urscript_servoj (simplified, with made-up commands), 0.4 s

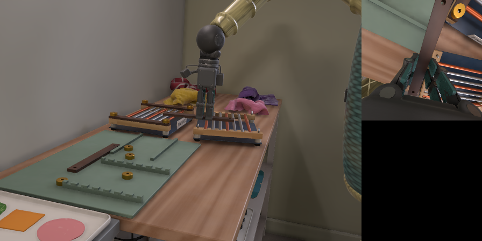R joints 132 36 35 123 -73 -51 46, 615 -178 108, 1 0 -100, 33 -95 0, 26. Torso joints 673. Base. Camera 147 862 366, 46 -86 -24, -88 -48 5
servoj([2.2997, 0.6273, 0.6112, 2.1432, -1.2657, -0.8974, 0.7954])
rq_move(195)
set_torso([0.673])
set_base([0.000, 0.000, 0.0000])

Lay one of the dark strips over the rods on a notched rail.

servoj([2.3922, 0.7552, 0.5028, 2.3086, -1.3690, -0.8985, 0.7792])
rq_move(219)
set_torso([0.674])
set_base([0.000, 0.000, 0.0002])
